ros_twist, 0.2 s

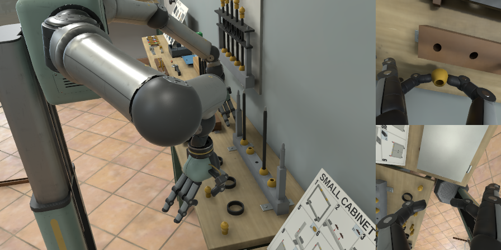R 316 -295 999, 0 0 -100, -93 -37 0, 44, tips 0 -32 129, 23 96 135, 0 30 131, -23 102 129. L 587 452 830, 15 -3 -99, -12 99 -5, 24, tips 0 24 128, 23 -89 140, 0 -18 130, -23 -82 144. Base. Camera 178 -1009 1618, 14 87 -48, 98 -20 -8

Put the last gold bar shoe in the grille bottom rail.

right_twist: {linear: {x: -0.001, y: -0.002, z: 0.000}, angular: {x: 0.00, y: 0.00, z: 0.00}}
right_gripper: {position: 0.044}
right_thumb: {thumb_x: 0.000, thumb_y: 0.000, thumb_z: 0.000}
right_index: {index_x: 0.000, index_y: 0.000, index_z: 0.000}
right_middle: {middle_x: 0.000, middle_y: 0.000, middle_z: 0.000}
right_ring: {ring_x: 0.000, ring_y: 0.000, ring_z: 0.000}
left_twist: {linear: {x: -0.097, y: -0.182, z: 0.089}, angular: {x: 0.00, y: 0.02, z: -0.16}}
left_gripper: {position: 0.010}
left_thumb: {thumb_x: 0.000, thumb_y: 0.000, thumb_z: 0.000}
left_index: {index_x: 0.000, index_y: 0.000, index_z: 0.000}
left_middle: {middle_x: 0.000, middle_y: 0.000, middle_z: 0.000}
left_ring: {ring_x: 0.000, ring_y: 0.000, ring_z: 0.000}
cmd_vel: {linear: {x: 0.000, y: 0.000}, angular: {z: 0.00}}
